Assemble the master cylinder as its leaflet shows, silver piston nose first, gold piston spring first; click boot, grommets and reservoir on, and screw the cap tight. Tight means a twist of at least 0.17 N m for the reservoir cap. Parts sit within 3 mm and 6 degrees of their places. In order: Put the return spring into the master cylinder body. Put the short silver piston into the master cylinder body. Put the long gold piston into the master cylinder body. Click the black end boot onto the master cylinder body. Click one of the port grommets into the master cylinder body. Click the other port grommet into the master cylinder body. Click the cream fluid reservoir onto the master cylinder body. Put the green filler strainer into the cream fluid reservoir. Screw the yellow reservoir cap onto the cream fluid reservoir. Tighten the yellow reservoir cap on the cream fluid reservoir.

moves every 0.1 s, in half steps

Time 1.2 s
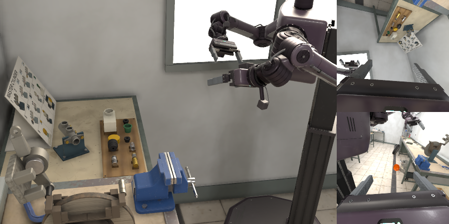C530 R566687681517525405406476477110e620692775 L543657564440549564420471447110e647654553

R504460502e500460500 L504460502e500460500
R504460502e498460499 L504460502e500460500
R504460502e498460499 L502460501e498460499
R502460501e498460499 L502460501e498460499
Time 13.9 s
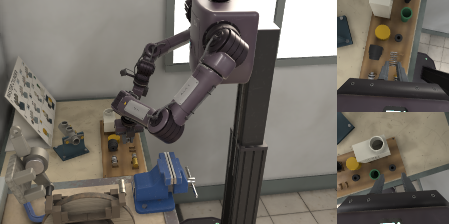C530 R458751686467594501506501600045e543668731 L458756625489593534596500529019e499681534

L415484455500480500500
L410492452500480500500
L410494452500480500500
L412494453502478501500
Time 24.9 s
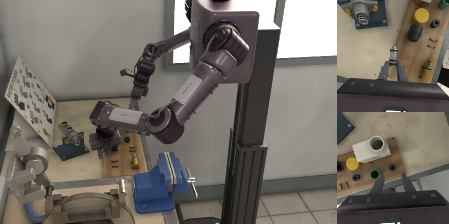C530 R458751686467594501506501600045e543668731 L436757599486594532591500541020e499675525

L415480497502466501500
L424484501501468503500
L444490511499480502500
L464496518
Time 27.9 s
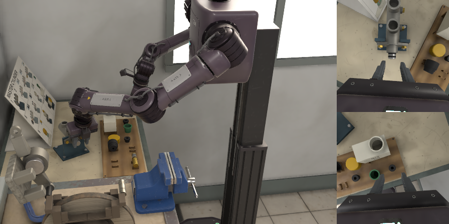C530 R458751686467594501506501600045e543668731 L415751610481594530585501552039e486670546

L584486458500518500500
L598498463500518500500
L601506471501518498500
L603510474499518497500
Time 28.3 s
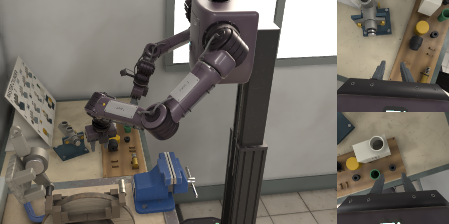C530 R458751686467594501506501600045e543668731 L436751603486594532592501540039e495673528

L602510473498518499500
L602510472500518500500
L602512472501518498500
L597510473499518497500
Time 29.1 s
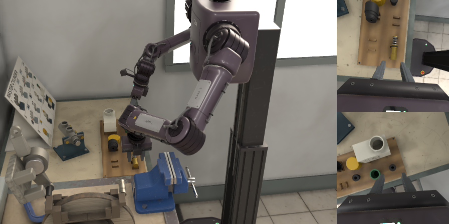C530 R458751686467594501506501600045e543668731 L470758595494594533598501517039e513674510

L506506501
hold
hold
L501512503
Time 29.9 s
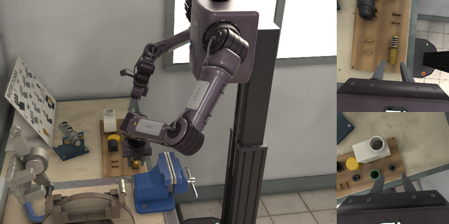C530 R458751686467594501506501600045e543668731 L470766598494594533599500517039e513677514

L501522507
L503512504
hold
hold
L501498498500500500461
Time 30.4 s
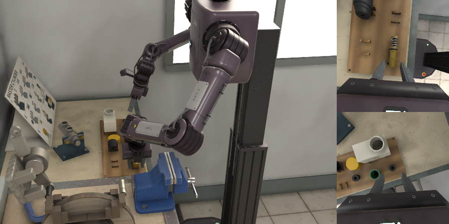C530 R458751686467594501506501600045e543668731 L470768599494594533599500517039e513678516

hold
hold
hold
hold
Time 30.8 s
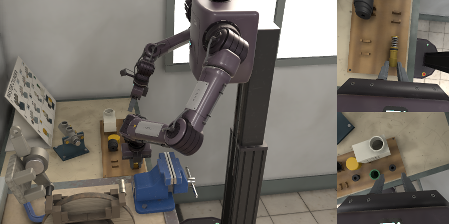C530 R458751686467594501506501600045e543668731 L470768599494594532599500517021e513678516

hold
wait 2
L503474499502496501500
L496450498502492501500
L465450494500484500500
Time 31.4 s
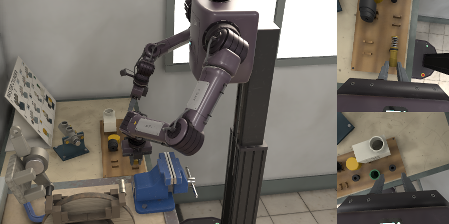C530 R458751686467594501506501600045e543668731 L469763599493594533598500520021e513677514

L431460491500476500500
L409472487500474500500
L400482485500474500500
L398484486500474500500
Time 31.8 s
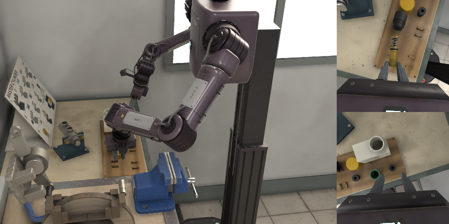C530 R458751686467594501506501600045e542668731 L450757596487594531592500539021e507676518

L398484486500476500500
L401486488500476500500e450486538
L411488495501476503500e454484540
L432492507501484503500e464490543
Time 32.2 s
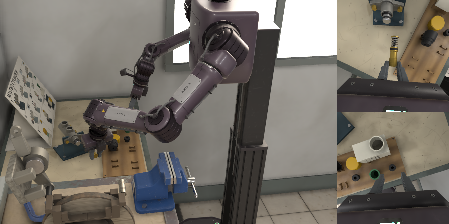C530 R458751686467594501506501600045e543668731 L428754594482594528583500555021e497673526

L460498518
L484500515
hold
hold
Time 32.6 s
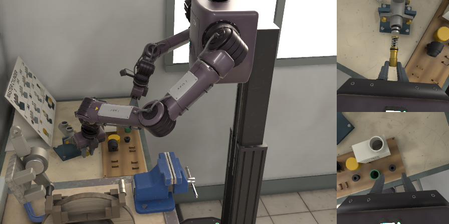C530 R458751686467594501506501600045e543668731 L422754597481594528582500557021e493673531

hold
L495498506500500500500
L488498516
L487498523
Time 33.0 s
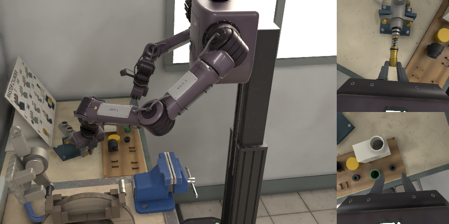C530 R458751686467594501506501600045e543668731 L421754598481594528582500557021e492672534

L488498521
L488498521
L488498521
L485498526
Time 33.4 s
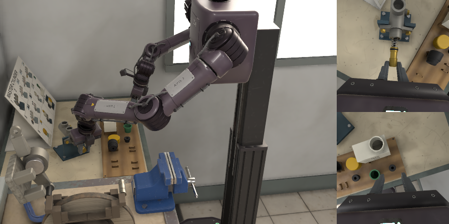C530 R458751686467594501506501600045e543668731 L418754604481594528582500557021e489672539

L482498529
L482498529
L482498529
L483496527
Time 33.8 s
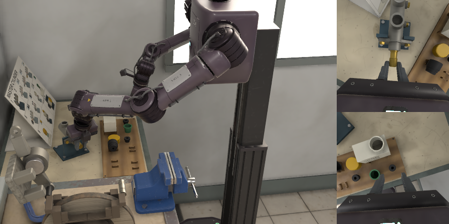C530 R458751686467594501506501600045e543668731 L413754610481594528582500557021e485670548

L484498523500500500519
L491498514
hold
hold
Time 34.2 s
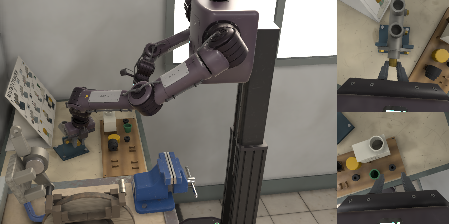C530 R458751686467594501506501600045e543668731 L410754614481594527582500557023e483668554

hold
hold
hold
hold
hold
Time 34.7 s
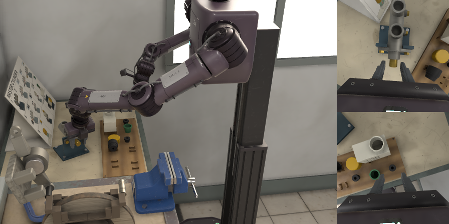C530 R458751686467594501506501600045e543668731 L410754614481594528582500557040e483668554

L518486486500506500500
L537476478502516501519
L561478489504524502500
L580488510504528502500
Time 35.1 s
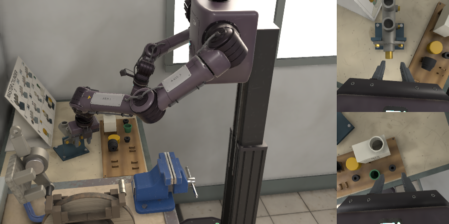C530 R458751686467594501506501600045e543668731 L418751612484594530588500548040e486670544

L588502529502528501500
L589510541502526501500
L587512546502526501500e514516494
L578516540503524499500
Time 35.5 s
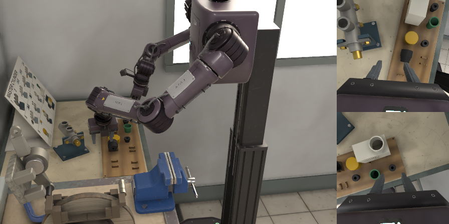C530 R458751686467594501506501600045e543668731 L437753620489593534596500528059e491675539

L552520530503520499500
L528524520502514501500
L513516511502508501500
hold
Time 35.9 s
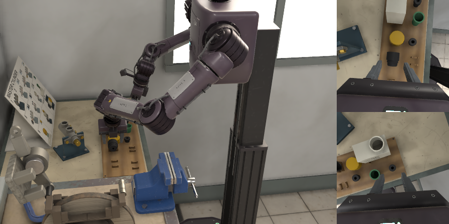C530 R458751686467594501506501600045e543668731 L444757625493593537598500517059e493677541

L501498498
hold
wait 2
L501514503
L500528509
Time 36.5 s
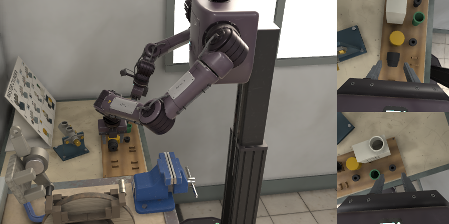C530 R458751686467594501506501600045e543668731 L444758626493593537598500517059e493677542

L500532513
L500530513
L502528510
L501522507
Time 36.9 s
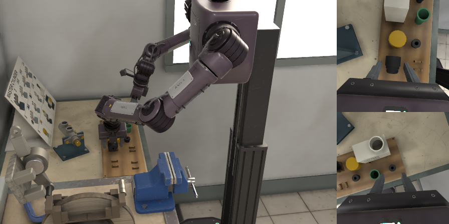C530 R458751686467594501506501600045e543668731 L443766629494593537599500517059e493678547

L501512503
hold
hold
L501498498500500500460
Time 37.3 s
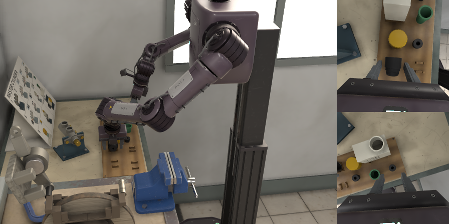C530 R458751686467594501506501600045e543668731 L443767629494593537599500517059e493679548

L501498498500500500460
L503498499500500500460
hold
hold
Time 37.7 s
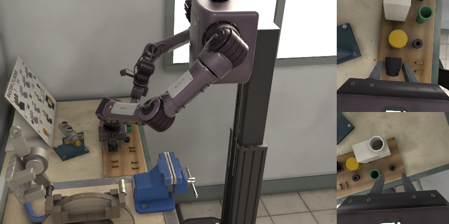C530 R458751686467594501506501600045e543668731 L443767629494593537598500517043e493679548

L503498499500500500460
L501498498500500500490
L501498498500500500490
L501498498500500500490
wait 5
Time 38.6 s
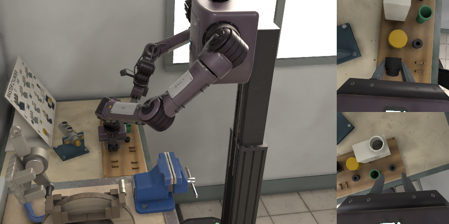C530 R458751686467594501506501600045e543668731 L443767629494593536599499517041e493679549

L501470498501496503500
L496446494501490503500
L475450468500480500500
L450464443501470498500
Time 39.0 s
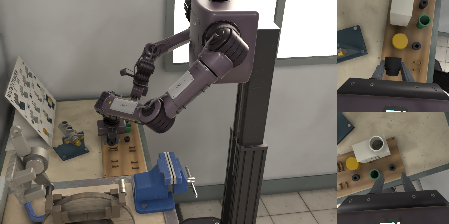C530 R458751686467594501506501600045e543668731 L440759627490593536597501526041e493678543

L435478429501468498500
L427486421500468500500
L426490422499468502500
L432490434501470503500
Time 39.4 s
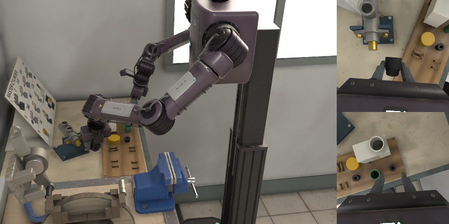C530 R458751686467594501506501600045e543668731 L425756610482593533587500549041e492675538

L447496468502480501500
L462500500500490500500
L480500508
hold
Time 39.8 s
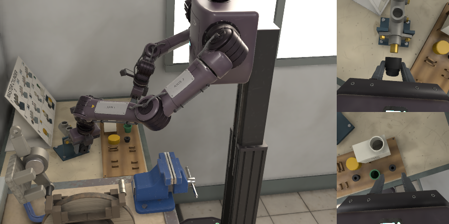C530 R458751686467594501506501600045e543668731 L415756607479593531582500557041e489673541

L503498499
hold
L503498499
L496500509
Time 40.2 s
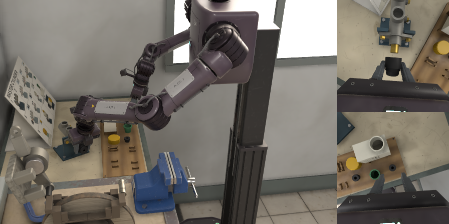C530 R458751686467594501506501600045e543668731 L415756607478593531582500557041e489673541

L488500521
L486500524
L486498524
L488496521
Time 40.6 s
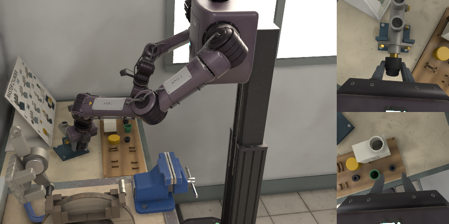C530 R458751686467594501506501600045e543668731 L412756612479593531582500557041e486672548

L490496515
L491498514
L492498516
L492498516
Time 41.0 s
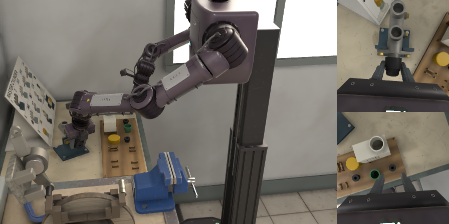C530 R458751686467594501506501600045e543668731 L409756616479593531582500557041e484670554

L491498514
L497498507
hold
L503500499
